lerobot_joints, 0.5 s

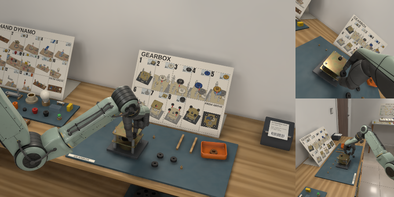R joints 55 16 104 27 -92 -40, 477 -376 980, 2 -1 -100, 99 -13 2, 16, tips 19 31 149, 20 81 150, 8 52 89, -13 49 80. Torso joints 735. Camera -777 -712 1944, 83 19 -53, 25 -97 4
{"j1.pos": 54.6, "j2.pos": 16.2, "j3.pos": 103.8, "j4.pos": 26.7, "j5.pos": -91.7, "j6.pos": -39.7, "grip.pos": 14, "thumb_x.pos": 18.8, "thumb_y.pos": 31.5, "thumb_z.pos": 149.0, "index_x.pos": 20.1, "index_y.pos": 80.8, "index_z.pos": 150.2, "middle_x.pos": 7.8, "middle_y.pos": 52.3, "middle_z.pos": 89.3, "ring_x.pos": -13.4, "ring_y.pos": 48.7, "ring_z.pos": 79.7, "t1.pos": 734.9}

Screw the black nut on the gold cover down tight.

{"j1.pos": 56.8, "j2.pos": 28.3, "j3.pos": 84.6, "j4.pos": 40.7, "j5.pos": -108.4, "j6.pos": -76.1, "grip.pos": 0, "thumb_x.pos": 19.4, "thumb_y.pos": 41.0, "thumb_z.pos": 147.1, "index_x.pos": 20.9, "index_y.pos": 72.0, "index_z.pos": 148.3, "middle_x.pos": 7.4, "middle_y.pos": 52.9, "middle_z.pos": 89.1, "ring_x.pos": -13.4, "ring_y.pos": 48.7, "ring_z.pos": 78.7, "t1.pos": 734.9}
